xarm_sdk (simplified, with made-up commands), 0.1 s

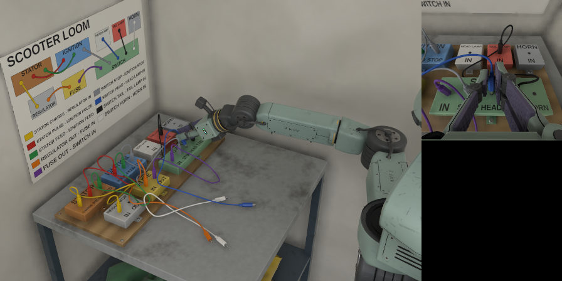R 930 -200 78, 82 15 -56, 18 -98 0, 10. Base. Camera 67 708 892, 53 -64 -56, -77 -64 -1
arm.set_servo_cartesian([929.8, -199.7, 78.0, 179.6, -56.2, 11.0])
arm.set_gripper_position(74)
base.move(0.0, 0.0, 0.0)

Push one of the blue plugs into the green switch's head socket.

arm.set_servo_cartesian([921.8, -201.0, 72.0, 180.2, -55.0, 10.4])
arm.set_gripper_position(0)
base.move(-0.2, 0.0, 0.0)
